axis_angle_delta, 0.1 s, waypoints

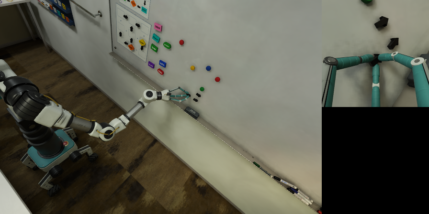R 838 -619 974, 79 -61 -2, -30 -36 -88, 12, tips 0 -11 199, 11 7 199, -11 8 199. Base. Camera 22 -830 1819, 55 26 -79, 63 -76 19

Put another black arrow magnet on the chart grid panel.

position: -0.7 0.0 -0.1; rotation: 0.26 0.95 0.19 0.2; gripper: 0.0; thumb: 0.0 0.5 -0.2; index: -0.7 -0.5 -0.3; middle: 0.8 -0.6 -0.3
base: 0.0 0.0 0.0
